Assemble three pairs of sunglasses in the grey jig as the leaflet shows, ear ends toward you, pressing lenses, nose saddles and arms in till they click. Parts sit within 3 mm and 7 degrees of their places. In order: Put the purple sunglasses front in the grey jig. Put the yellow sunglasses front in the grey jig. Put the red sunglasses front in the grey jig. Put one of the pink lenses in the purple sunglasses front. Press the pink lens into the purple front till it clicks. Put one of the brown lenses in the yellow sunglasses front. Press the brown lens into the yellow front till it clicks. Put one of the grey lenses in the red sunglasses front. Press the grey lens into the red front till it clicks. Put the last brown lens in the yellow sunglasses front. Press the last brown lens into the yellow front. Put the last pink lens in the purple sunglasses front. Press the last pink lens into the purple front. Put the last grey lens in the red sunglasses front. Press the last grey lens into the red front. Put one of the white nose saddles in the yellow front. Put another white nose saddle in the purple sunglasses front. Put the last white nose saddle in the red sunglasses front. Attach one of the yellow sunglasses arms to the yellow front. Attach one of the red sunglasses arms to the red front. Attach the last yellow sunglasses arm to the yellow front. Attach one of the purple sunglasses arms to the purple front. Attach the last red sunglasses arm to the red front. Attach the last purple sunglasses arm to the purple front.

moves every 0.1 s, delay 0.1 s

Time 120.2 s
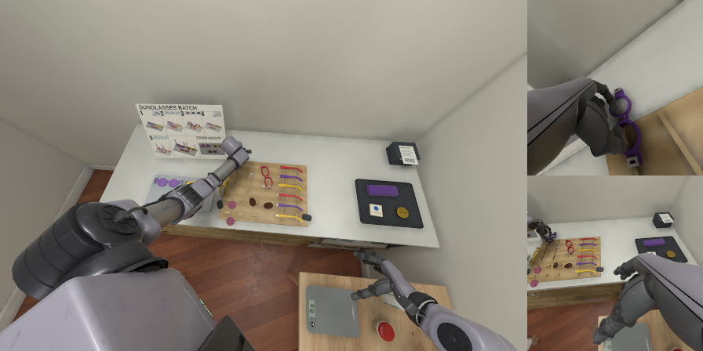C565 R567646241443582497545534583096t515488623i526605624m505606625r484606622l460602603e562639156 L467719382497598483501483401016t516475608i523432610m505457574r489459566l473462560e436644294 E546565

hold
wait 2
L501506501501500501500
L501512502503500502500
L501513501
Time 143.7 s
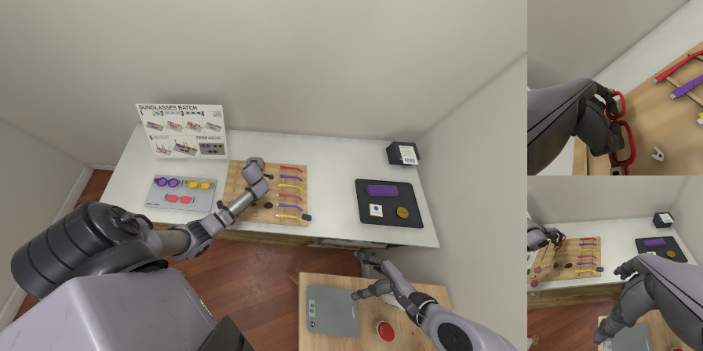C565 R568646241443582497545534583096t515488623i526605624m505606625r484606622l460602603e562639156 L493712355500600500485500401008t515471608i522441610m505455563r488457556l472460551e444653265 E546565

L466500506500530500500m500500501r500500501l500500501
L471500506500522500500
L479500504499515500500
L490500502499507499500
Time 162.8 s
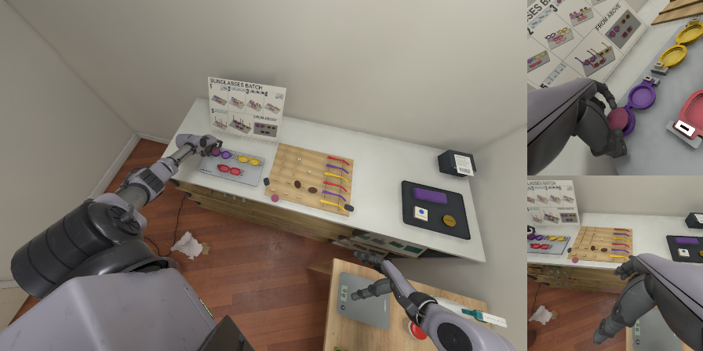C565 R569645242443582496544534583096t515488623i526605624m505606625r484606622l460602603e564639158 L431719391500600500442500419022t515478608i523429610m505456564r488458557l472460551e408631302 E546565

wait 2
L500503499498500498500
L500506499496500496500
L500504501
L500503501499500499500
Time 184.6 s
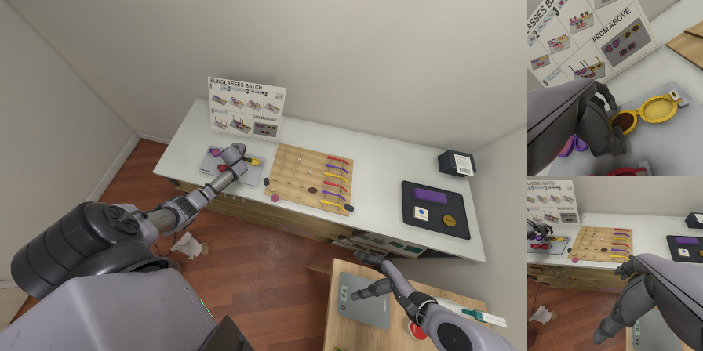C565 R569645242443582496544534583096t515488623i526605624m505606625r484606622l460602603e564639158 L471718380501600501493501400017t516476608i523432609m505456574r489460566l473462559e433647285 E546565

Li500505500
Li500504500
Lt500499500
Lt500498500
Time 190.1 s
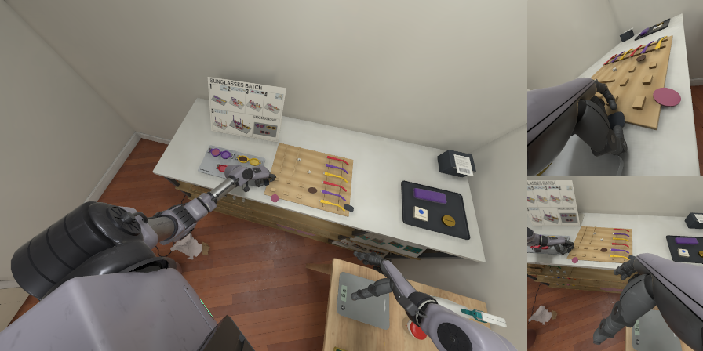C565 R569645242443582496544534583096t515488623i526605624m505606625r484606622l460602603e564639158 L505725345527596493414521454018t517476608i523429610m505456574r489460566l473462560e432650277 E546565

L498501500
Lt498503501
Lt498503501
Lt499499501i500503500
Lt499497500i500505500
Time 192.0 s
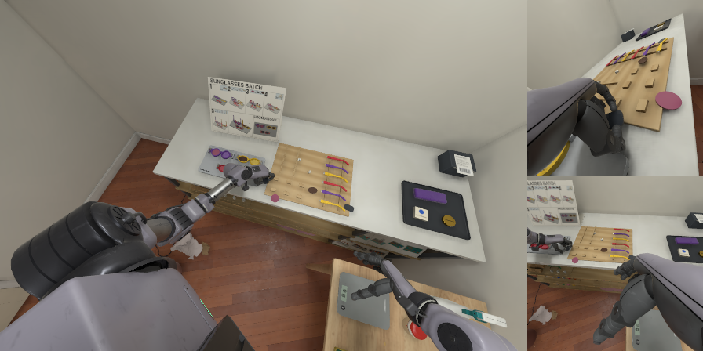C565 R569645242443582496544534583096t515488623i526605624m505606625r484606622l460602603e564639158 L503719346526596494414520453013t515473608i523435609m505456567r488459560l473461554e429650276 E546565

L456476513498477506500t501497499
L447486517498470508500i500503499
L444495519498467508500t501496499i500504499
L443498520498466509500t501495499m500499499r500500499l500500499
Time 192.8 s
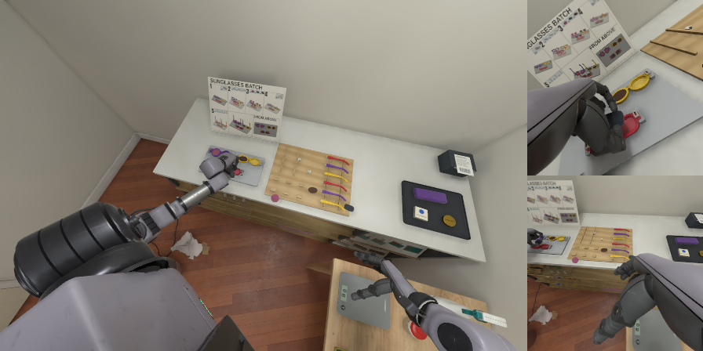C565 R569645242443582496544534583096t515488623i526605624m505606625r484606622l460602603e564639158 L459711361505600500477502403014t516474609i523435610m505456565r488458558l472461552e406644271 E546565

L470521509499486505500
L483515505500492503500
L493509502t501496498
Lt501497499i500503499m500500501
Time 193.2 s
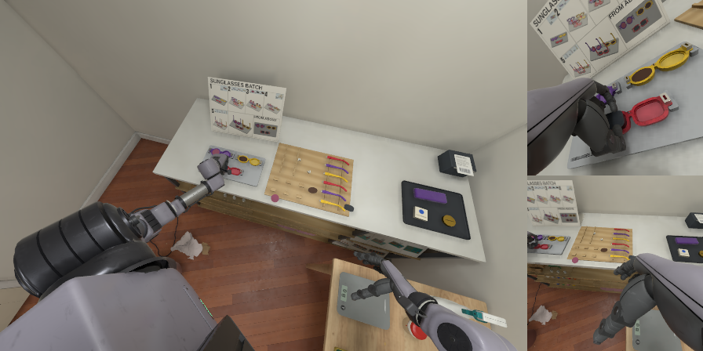C565 R569645242443582496544534583096t515488623i526605624m505606625r484606622l460602603e564639158 L448718364500600500495500400014t516474609i523435610m505456565r488458558l472460552e406644273 E546565

Lm500500502r500501501l500501501
Lr500501502l500501502
Lm500501502
hold
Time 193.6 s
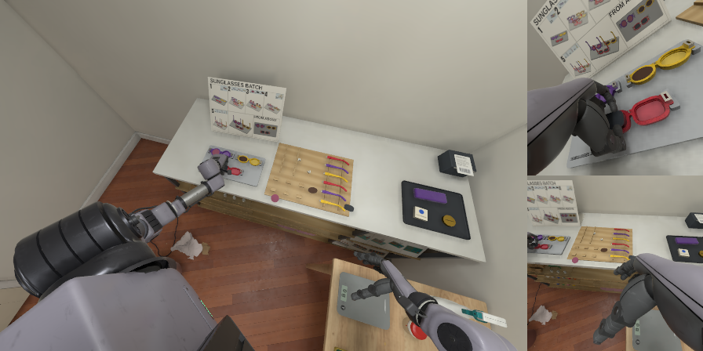C565 R569645242443582496544534583096t515488623i526605624m505606625r484606622l460602603e564639158 L448719364500600500495500400014t516474609i523435610m505456567r488459559l473461554e407644273 E546565

hold
L499503500497499498500
L499506500494497496500
L500505501
L500503500
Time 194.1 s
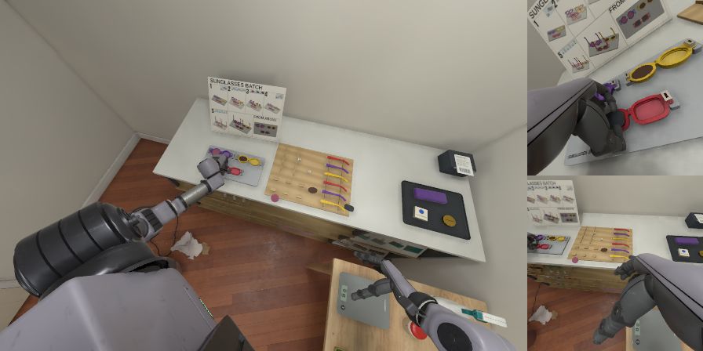C565 R569645242443582496544534583096t515488623i526605624m505606625r484606622l460602603e564639158 L447720364503600496497496400013t516474609i523435610m505457568r488459560l473461554e407644274 E546565

L500502500
L500502500
hold
hold
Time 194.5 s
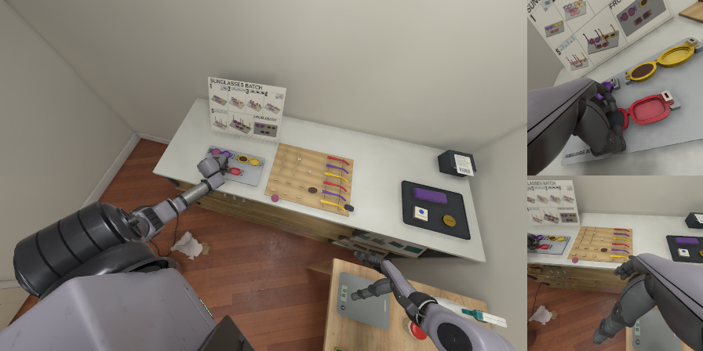C565 R569645242443582496544534583096t515488623i526605624m505606625r484606622l460602603e564639158 L447721364504600495497495400013t516474609i523435609m505457568r488459560l473461554e407644274 E546565

Lt501497499i500502499r500500501
Lt500499500i500501500r500500501
Lt500501500i500499500r500500499
Lr500500499
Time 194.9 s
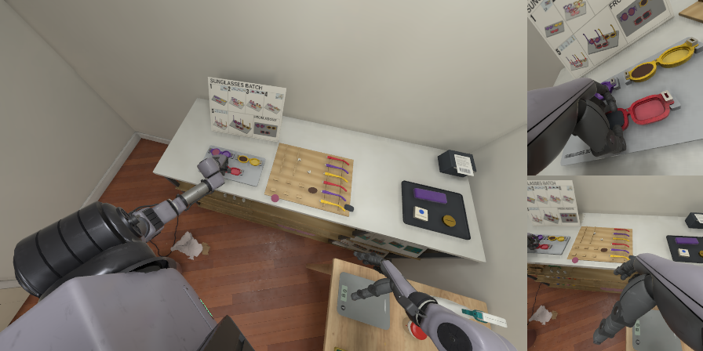C565 R569645242443582496544534583096t515488623i526605624m505606625r484606622l460602603e564639158 L448721364504600495497495400014t516474609i523435609m505457568r488459560l473461554e407644274 E546565

Lt500502500i500498500
L500500500
hold
hold
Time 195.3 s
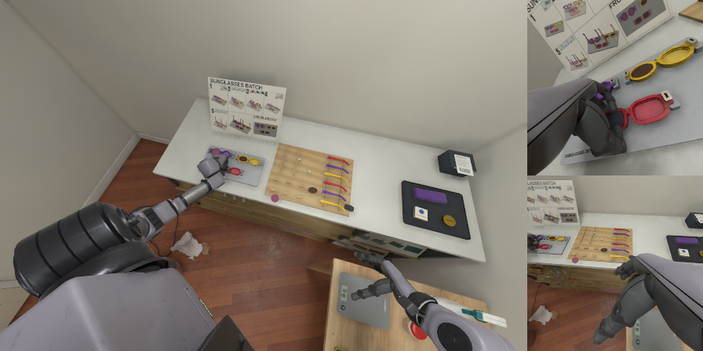C565 R569645242443582496544534583096t515488623i526605624m505606625r484606622l460602603e564639158 L448721364504600495497495400016t516476609i523434609m505457568r488459559l473461554e407644274 E546565

L495499502502501502500t500498500i500500501m500500507r500501507l500501505
L491498504505503504500t500494500i500504501
L492498504t500491500
L497498502t500491500i500505500
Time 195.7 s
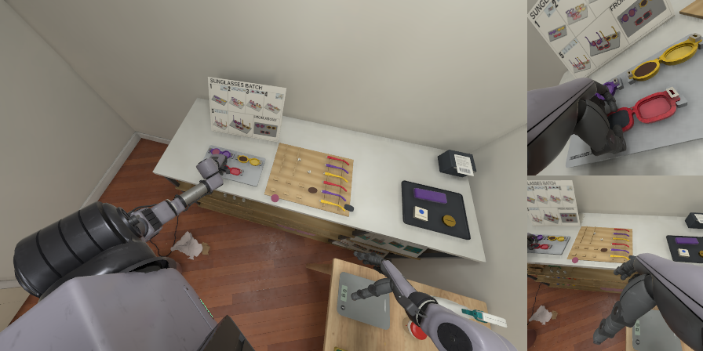C565 R569645242443582496544534583096t515488623i526605624m505606625r484606622l460602603e564639158 L445721365500600499495499400012t516473609i522435610m505457574r489460565l473462559e406643274 E546565

Lt500498500i500505500
Li500505500
Lt500500499
Lt500498500
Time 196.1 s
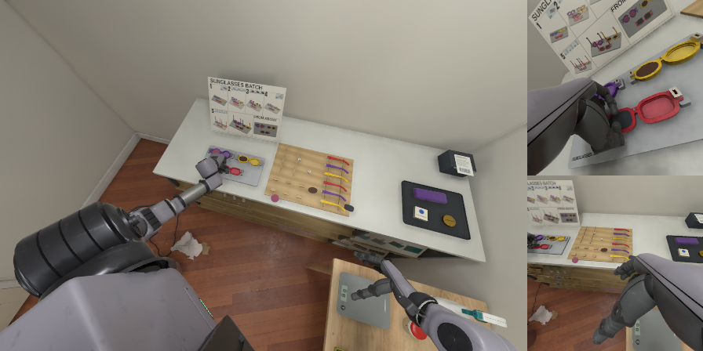C565 R569645242443582496544534583096t515488623i526605624m505606625r484606622l460602603e564639158 L445720365500600499495499400004t516468609i522442610m505457574r489460566l473462559e406643274 E546565

Lt500500499i500501499
L500501499t500499499i500502499m500500498r500500498l500500499
L500504499t500498500i500500501m500500499r500501500l500500501
L500506500t500498500i500501500m500500499r500500499l500500499
L501506501m500500499r500500499
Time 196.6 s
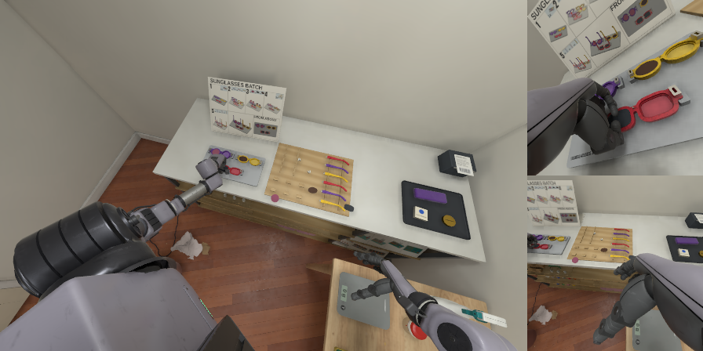C565 R569645242443582496544534583096t515488623i526605624m505606625r484606622l460602603e564639158 L445721365500600499495499400001t516466608i522444609m505457573r489460565l473462559e406643274 E546565

L500509499i500498501m500500501r500500501l500500501
L500510498t499499501r500500501l500500501
L500511498t499501502
L500511498t500500501i500499501m500500499r500500499l500500499
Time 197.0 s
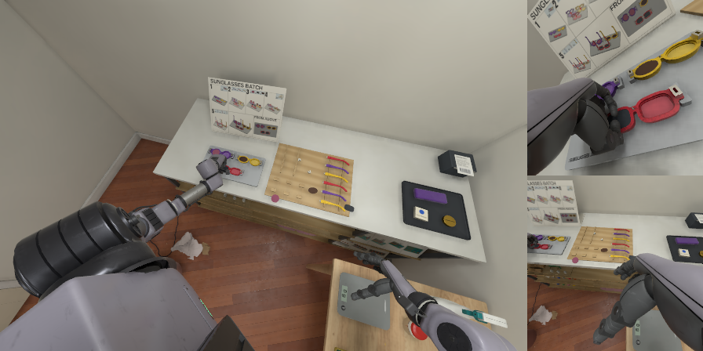C565 R568645242443582496544534583096t515488623i526605624m505606625r484606622l460602603e564639158 L445722366500600500495500400000t516466606i522445607m505457574r489460566l473462559e407644274 E546565

L500510498m500500498r500500498l500500498
L500505497m500500497r500500497
L500500497l500500498
L500500497
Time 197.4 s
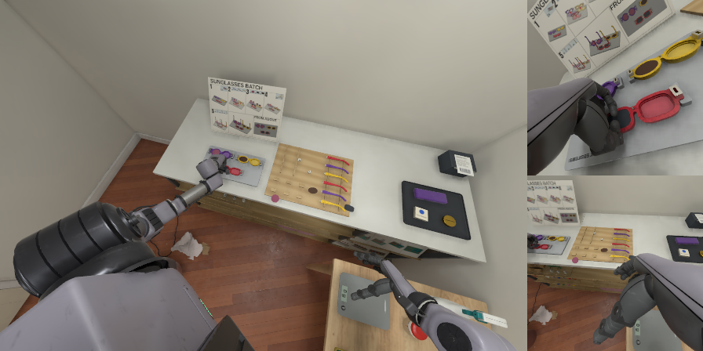C565 R569645242443582496544534583096t515488623i526605624m505606625r484606622l460602603e564639158 L445722366500600499495499400000t516466606i522445607m505457572r489460564l473462558e407644274 E546565

Lm500500499
Lt500500501
Li500500501
L500499500
L500492500t500503501i501496501m500500501
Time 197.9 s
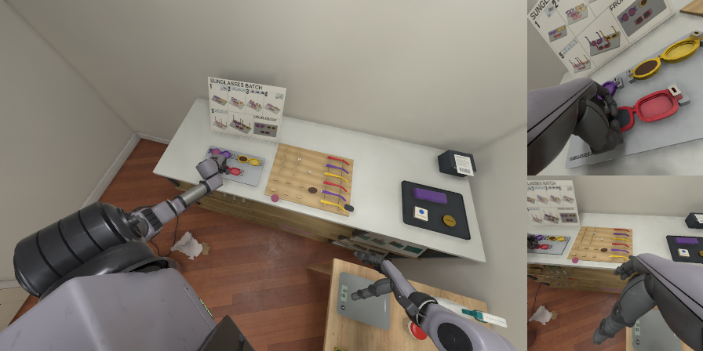C565 R569645242443582496544534583096t515488623i526605624m505606625r484606622l460602603e564639158 L445721365500600499495499400000t516465607i522444608m505457570r489460563l473462557e407644274 E546565

L501483499500499500500t500509502i501489501m500500503r500500502l500500502
L511473497500494500500t499513502i501486501m500500504r500500503l500500503
L523469494500489500500i501489500
L537478490500486500500t500506500
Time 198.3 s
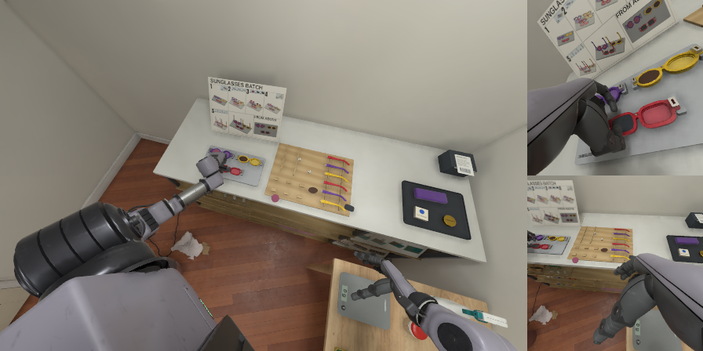C565 R568645242443582496544534583096t515488623i526605624m505606625r484606622l460602603e564639158 L448713364500600499501499400016t515475609i523432610m505457574r489460565l473462559e404642274 E546565

L542491488500485500500t500502499i500498500
L537498489500489500500
L526499493500493501500t500500499
L511500497
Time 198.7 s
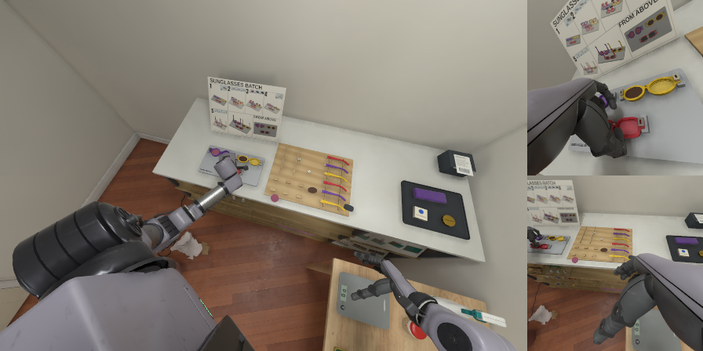C565 R569645242443582496544534583096t515488623i526605624m505606625r484606622l460602603e564639158 L463709360501600500519500402021t515479609i523429610m505457574r489460566l473462560e419649269 E546565

L504501499
hold
hold
B500499499
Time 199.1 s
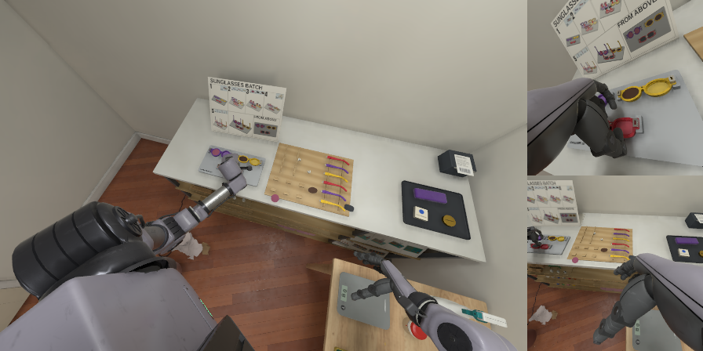C565 R569645242443582496544534583096t515488623i526605624m505606625r484606622l460602603e564639158 L465709360500600500521500402021t515478608i523429610m505457574r489460566l473462560e424650268 E546565

B504496491
B510489476
B516481459
B520475445
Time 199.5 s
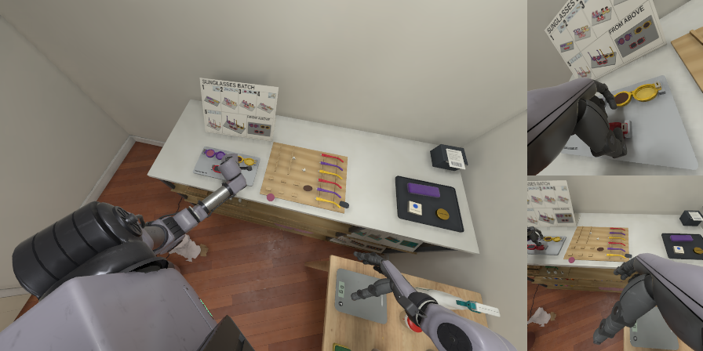C565 R569645237443582498546534582096t515488623i526605624m505606625r484606622l460602603e562639154 L468709357500600500518500402021t515478608i523429610m505457574r489460566l473462560e423650266 E546565

B524470436
B525469434
B524469435
B521473441
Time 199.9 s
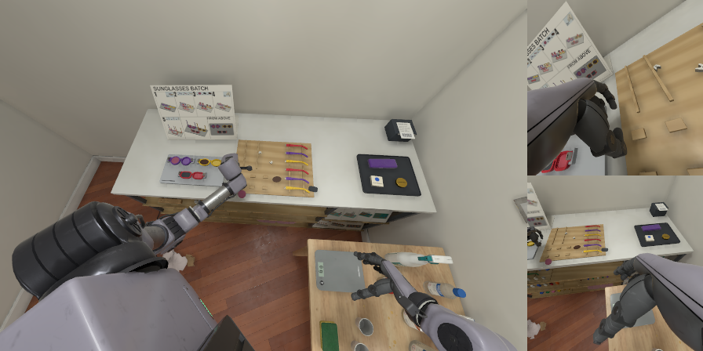C566 R572648235443582498546534582096t515488623i526605624m505606625r484606622l460602603e564642153 L472712356500600500517500402021t515478608i523429610m505457574r489460566l473462560e424653265 E546565

B517479454
B512486469
B505494486
hold
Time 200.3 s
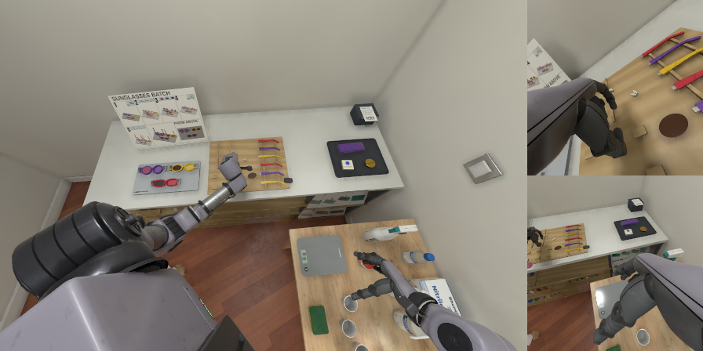C565 R567646240443582497545534583096t515488623i526605624m505606625r484606622l460602603e562639156 L465710359499600500520500402021t515478608i523429610m505457574r489460566l473462560e422651268 E545565

hold
hold
hold
hold
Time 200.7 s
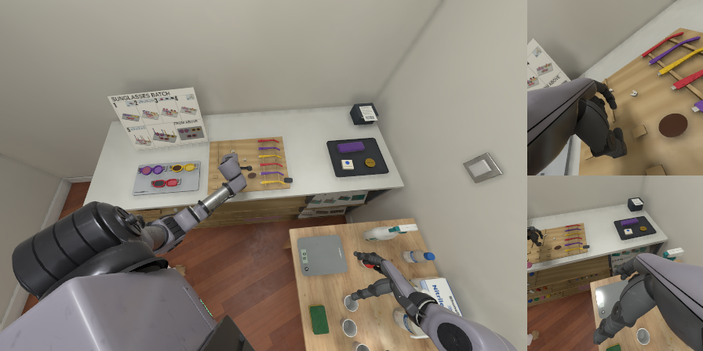C565 R567646241443582497544534583096t515488623i526605624m505606625r484606622l460602603e562639156 L463710359500600500520500402021t515478608i523429610m505457574r489460566l473462560e422651268 E546565

L512500496500497500500
L526501492500493500500
L538508488500486500500
L540515488500482500500
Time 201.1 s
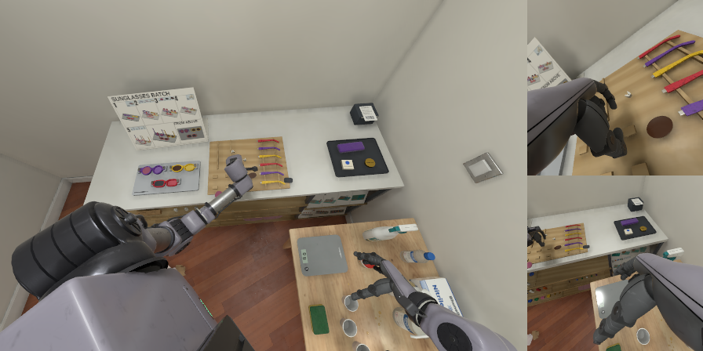C565 R567646241443582496544534583096t515488623i526605624m505606625r484606622l460602603e562639156 L470710356500600500527500404021t515478608i523429610m505457574r489460566l473462560e428652266 E546565

L532519490501486500500
L519519494501491500500
L508512497
L503504500
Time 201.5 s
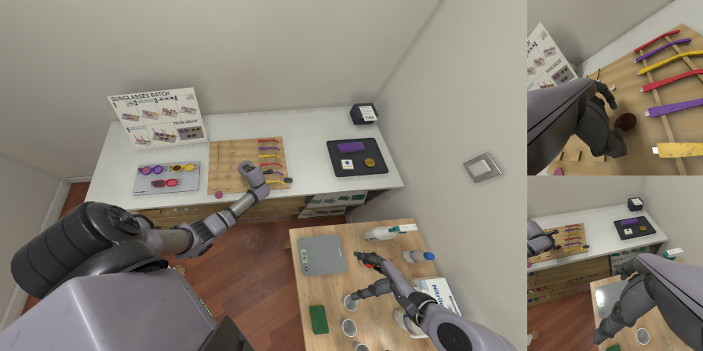C565 R566646241443582496544534583096t515488623i526605624m505606625r484606622l460602603e562639156 L482718353500600500545500411021t515478608i523429610m505457574r489460566l473462560e446653265 E546565

hold
hold
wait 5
L499500500
hold
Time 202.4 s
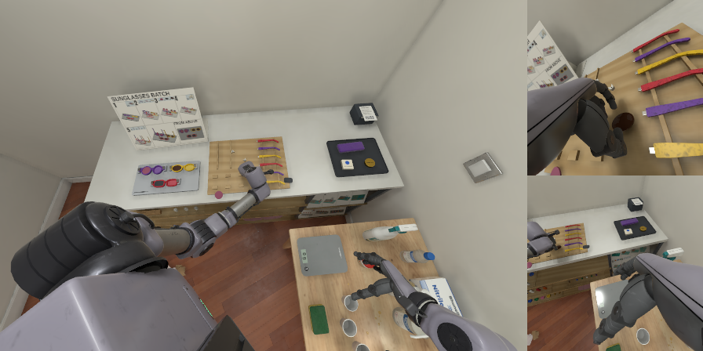C565 R566646241443582496544534583096t515488623i526605624m505606625r484606622l460602603e562639156 L482718353500600500545500411021t515478608i523429610m505457574r489460566l473462560e447653265 E546565

hold
hold
L499507500500498500500
L499513500500497500500
